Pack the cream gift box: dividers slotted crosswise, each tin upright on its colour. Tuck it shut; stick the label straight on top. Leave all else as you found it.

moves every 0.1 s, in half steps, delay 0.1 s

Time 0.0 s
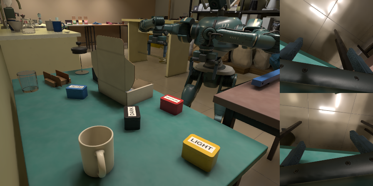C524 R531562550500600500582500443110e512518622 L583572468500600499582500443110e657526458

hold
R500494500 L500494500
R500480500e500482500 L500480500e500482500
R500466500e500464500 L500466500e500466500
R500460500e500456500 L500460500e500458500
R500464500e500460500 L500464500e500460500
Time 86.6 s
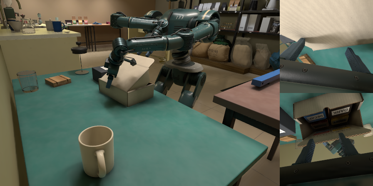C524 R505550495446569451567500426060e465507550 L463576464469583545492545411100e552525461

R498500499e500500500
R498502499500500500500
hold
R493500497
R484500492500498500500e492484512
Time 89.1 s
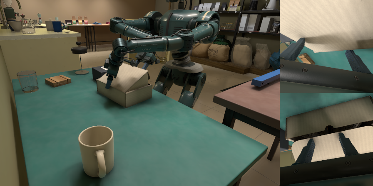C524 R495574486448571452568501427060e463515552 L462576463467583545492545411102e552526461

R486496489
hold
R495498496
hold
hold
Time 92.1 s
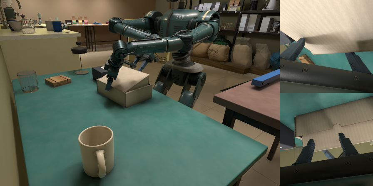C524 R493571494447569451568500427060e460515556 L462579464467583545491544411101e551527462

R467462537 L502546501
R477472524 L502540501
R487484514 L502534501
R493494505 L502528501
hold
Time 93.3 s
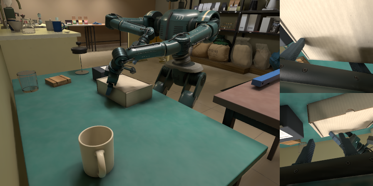C524 R487563502447570451568500427060e453510568 L462585464468582547491547412101e549530465

hold
hold
R497502501501496503466 L499514497
R497504507504494506500 L497498496
R495506515507490512500 L496464494
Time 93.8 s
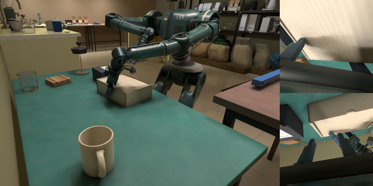C524 R486563502447569451569502428050e453509568 L462585464469583547491547412101e549530465

R494508522510484520500 L495430493494498499500
R491508527512480526500 L503418488492502498500e511446481
R492512530514478527500 L514426485488508497500e513448482
R493512528514480527500 L523452476480512495500
R492508525512482526500 L529480472476516495500
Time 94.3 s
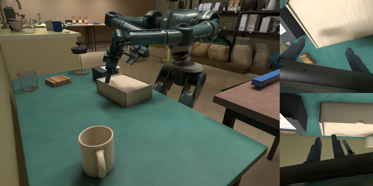C524 R484566509442563448578525442026e453506569 L464568461472587541489539409100e550520462

R496506513508488515500e497524507 L520496481484512497500
Re485564522
R499502502e489584528
Re492584530
Re500582527
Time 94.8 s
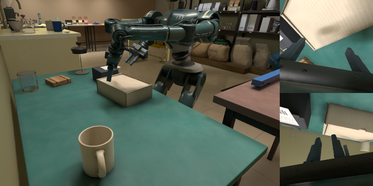C524 R484567511440560447579535449026e451517573 L467566457476591534484530406100e552517459

Re505582527
R497502501e515582525
Re517576524
Re523574522
Re527574522
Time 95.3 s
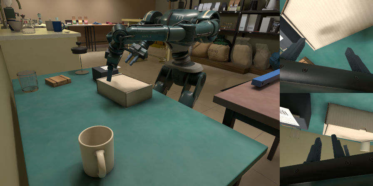C524 R484567511440560447579535449026e453539580 L467566458476591534484531406100e552517459

Re533574520
R500500500e538572518
Re542568518
Re548566516
Re550562515
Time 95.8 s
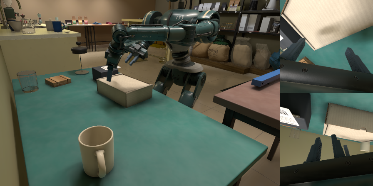C524 R484566511440560447579534449026e463559586 L467566458476591534484531406100e552517460

R500502500e557562514
Re563558512
Re566554510
R499500502501502503500e571550510
Re578548509
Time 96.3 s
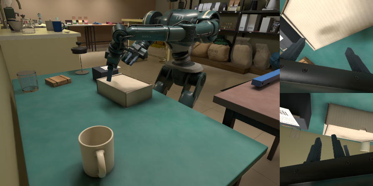C524 R484567511440560447579534449026e479576590 L467566458476591534484531406100e552517460

Re581544506
Re584538505
Re590532503
R501502503501498503500e576524508 L504500495496502498460
R497506512506490514500e527512526 L517498484487510496460
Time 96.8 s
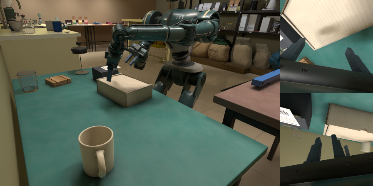C524 R484567511439560447579535449026e502587591 L467566457476591534484530406099e552517460

R492506521513484524500 L527492471477518493460
R493508523516482527500e477496549 L531490468474522490460
R494508522517482530500e479494552 L533492469475522488460
R495508520517482530500e472492549 L533492469475522488460
R494508522517482528500 L532492471475522488460
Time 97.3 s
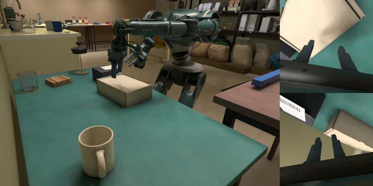C524 R482569517434552445574559467026e502588601 L475564450489598516469512406054e554512458

R495506520517484528500 L528490474478520490460
R496506518516486527500 L522492477483516490460
R494506517517486528500 L517494484486512491500
R494506517519486529500 L508498493492508494500
R494504517517486528500 L504500497
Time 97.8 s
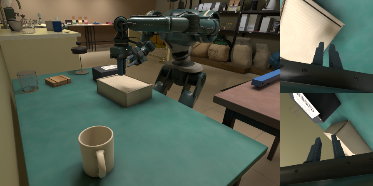C524 R480570522430542443557581490026e494584613 L481562444499600500454499411009e555508457

R494504517517488528500
R494504517519488529500
R494504517519488529500
R493504519519490529500
R492506521519492529500
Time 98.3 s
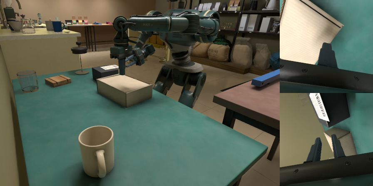C524 R479571527426532441532594511026e487579622 L481562444500600499454499411000e555508457

R490506520519492529500
R490504520519492529500e475474524
R490504522521492530500
R489506523521494530500
R489508523521496530500
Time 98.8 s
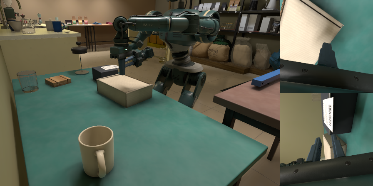C524 R476573533423522440503595531026e481572629 L481562444500600499454499411000e555508457

R490506522522496528500
R488506521522496528500
R488508521521496530500
R489508519521496530500
R489508519519498529500
